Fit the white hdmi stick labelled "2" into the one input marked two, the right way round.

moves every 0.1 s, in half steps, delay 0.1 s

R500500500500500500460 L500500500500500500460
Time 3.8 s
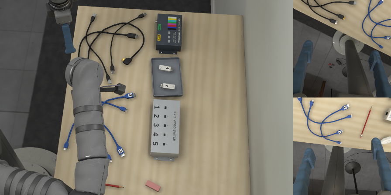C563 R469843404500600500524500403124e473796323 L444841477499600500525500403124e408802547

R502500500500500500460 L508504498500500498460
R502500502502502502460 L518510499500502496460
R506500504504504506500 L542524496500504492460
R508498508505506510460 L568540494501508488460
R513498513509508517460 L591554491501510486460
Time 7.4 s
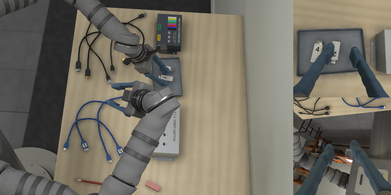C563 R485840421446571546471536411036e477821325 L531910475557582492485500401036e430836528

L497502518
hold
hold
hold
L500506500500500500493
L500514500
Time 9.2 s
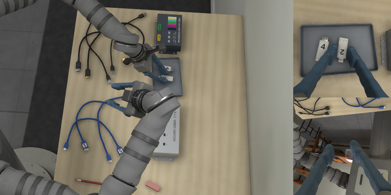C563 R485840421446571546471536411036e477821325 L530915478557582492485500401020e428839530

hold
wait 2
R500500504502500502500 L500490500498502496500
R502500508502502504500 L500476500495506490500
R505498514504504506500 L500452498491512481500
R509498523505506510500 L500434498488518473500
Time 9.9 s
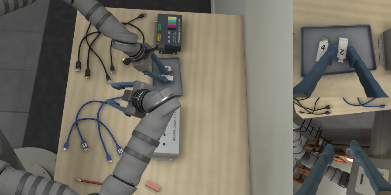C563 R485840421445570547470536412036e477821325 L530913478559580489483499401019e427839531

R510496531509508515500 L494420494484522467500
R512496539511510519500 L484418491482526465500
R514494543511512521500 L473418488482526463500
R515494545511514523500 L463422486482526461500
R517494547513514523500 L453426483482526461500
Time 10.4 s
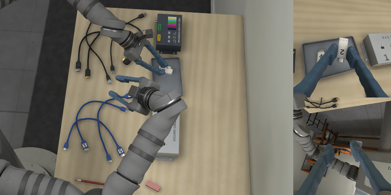C563 R487839429441559555460537416036e478825329 L528896476573562471466495406019e415839542

R517494547513514523500 L447428481482526461500
R517494547513514521500 L445428479482526463500
R515494545513514521500 L445428479482526463500
R515494545513514521500 L443428481480526463500
R515494547513512523500 L443428483480526463500
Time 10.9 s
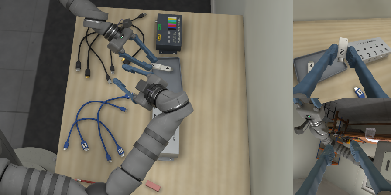C563 R491837439438544565446536424036e479832335 L517880472579535450448496415019e399842551

R513494547513512523500 L441428487480526461500
R509496547513512523500 L440428491482526461500
R503496544513514523500 L440428494482526461500
R497496544513514523500 L440428496482526463500
R492496542513514523500 L438430498482526463500
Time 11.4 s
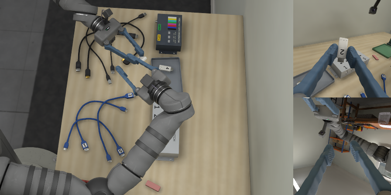C563 R493836449439528574433532433036e478840341 L504865469574506433433502426019e387843555

R486498541513514523500 L438430502482526463500
R482498541513514521500 L436428502482528461500
R480498539513512521500 L438428504482528461500
R482498535511512519500 L438432502482526463500
R484500529509510517500 L442436503484524465500
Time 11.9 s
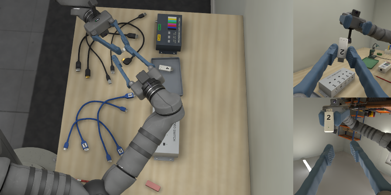C563 R489836457443511581423526442036e475851343 L491849470558478421422514439019e381841557

R487500519 L454448503486518473500
R491500514506504508500 L468464502491514479500
L484480503
hold
L498498500498502498500
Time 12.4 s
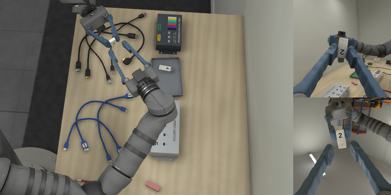C563 R487836461446504584419523447036e473857344 L483840470544464418419523447019e380843557

hold
hold
hold
R498500504
R496500508
R489500517498500498500
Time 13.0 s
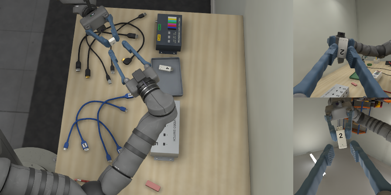C563 R487836461446504584419523447036e472857344 L483840470543463418418523447019e381843557

R485502523
R480500529
R480500529
R483500525500502498500
R489500517
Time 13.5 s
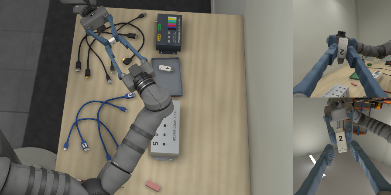C563 R484836466446505584419523446036e473858347 L483840470543463418418523447019e381843557

hold
R498500504
hold
R500500500500500500464
hold
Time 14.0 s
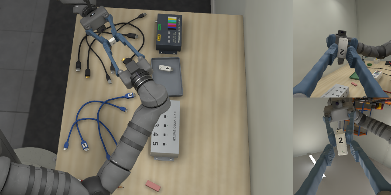C563 R483836468447505584419524447036e472858348 L483840470543463418418523447019e381843557

hold
R500500500
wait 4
L500500500500500500521
hold
hold
hold
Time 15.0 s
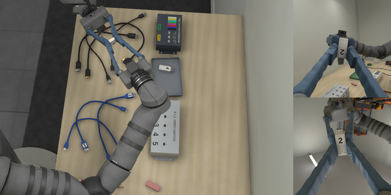C563 R483836468447505584419524447019e472858348 L483840470543463418418523447019e381843557

hold
hold
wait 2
L496502506
L489508519
R500504498498498498500 L480518539
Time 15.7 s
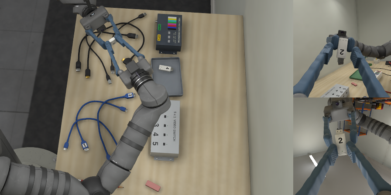C563 R483836468447505584418524447019e472858348 L482840470543463418418523447040e381843557

R500512494494498496500 L468528564e461484512
R503524488491496487500 L464532570
R507542480483494479500 L468528562
R510556475480490471500 L478518541500500500500
R512564471476488467500
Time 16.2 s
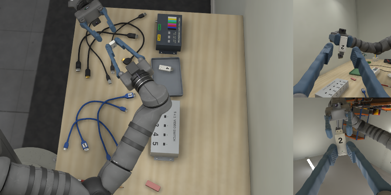C563 R483839467446512583421526444019e473856346 L476845482543463418419523447040e373840559

R510568469474488464500 L496502508
R512568467472488464500
R512568465472488464500
R512568465472488462500
R514568465472488462500
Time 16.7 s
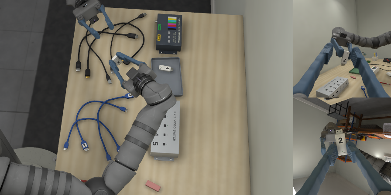C563 R485854460446541573434534433019e477846344 L475846485544463418419523446040e372840560

R514568465472488462500
R514568467472486464500
R514568465472488464500
R514568465474488464500
R514566465474488462500
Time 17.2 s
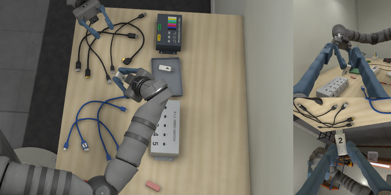C563 R488869453454568558450535420019e479838342 L475846485543463418419523447040e372840560

R514566465474488462500
R514566467472488462500
R514564465472488464500
R514564465472488464500
R514564465474488462500
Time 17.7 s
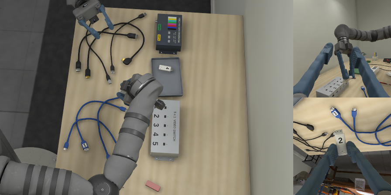C563 R491883445472587540467530411019e480832341 L475846485543463418419523447040e372840560

R514564467474488462500e502488508
R518562469474488462500
R520562471474488464500
R522562473474490464500
R525562477474490462500
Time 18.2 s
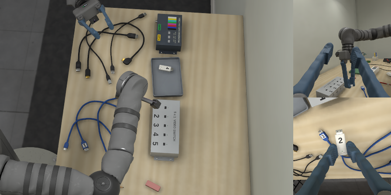C563 R495897438495598520482519403019e480829343 L475846485543463418419523447040e372840560

R529560484474490462500
R531558490474488464500
R528548494478490471500
R524534495483492477500
R516520497491496485500
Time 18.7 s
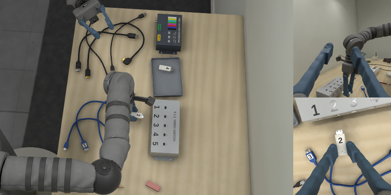C563 R501910434519598502493504400019e481827352 L475846485543463418419523447040e372840560

hold
hold
hold
hold
R502500500
R506498498500500498500
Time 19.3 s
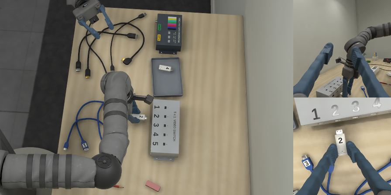C563 R503912434526597499495500400019e481826355 L475846485543463418419523447040e372840560

R510496499
R512494497
R512496499
R512498499
R512500499
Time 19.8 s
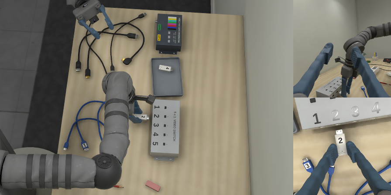C563 R505911434527596499495500400019e481826354 L475846485543463418419523447040e372840560

R512500499
R510502499
R508504500
R508504500
R508504500
